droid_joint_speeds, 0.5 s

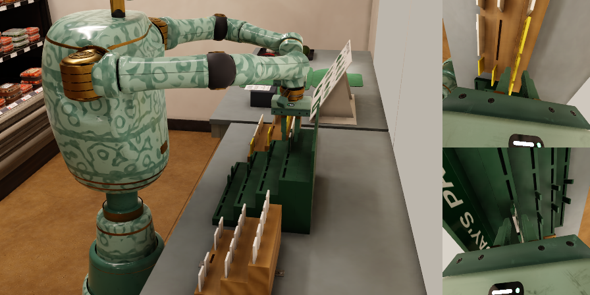R joints 96 -12 -105 50 -108 96 -59, 508 85 194, 0 0 -100, -100 0 0, 24. L joints 88 64 -93 90 -123 99 -94, 477 410 181, 1 0 -100, 100 0 1, 24. Torso joints 415. Base. Camera 610 -1361 778, -19 90 -39, 98 20 -1

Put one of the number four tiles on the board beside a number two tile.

[0.08, 0.02, 0.02, 0.05, 0.03, 0.06, -0.01, 0.78, 0.00, 0.00, 0.00, 0.00, 0.00, 0.00, 0.00, 0.78, 0.000, 0.000, 0.000, 0.000]
